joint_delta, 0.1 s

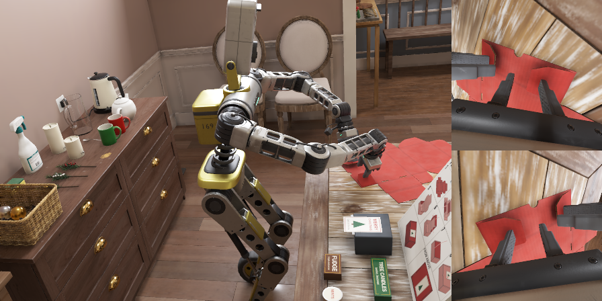R joints 69 11 -82 58 97 -72 18, 497 31 40, -18 44 -88, -34 81 48, 43. L joints 63 48 -83 102 78 -52 74, 460 119 38, 19 -45 -87, -34 80 -49, 44. Torso joints 381. Base. Camera 396 -1500 996, -25 85 -47, 97 20 -15

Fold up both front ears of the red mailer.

R529516477533497498528491 L526508498526491455526490 B500500500
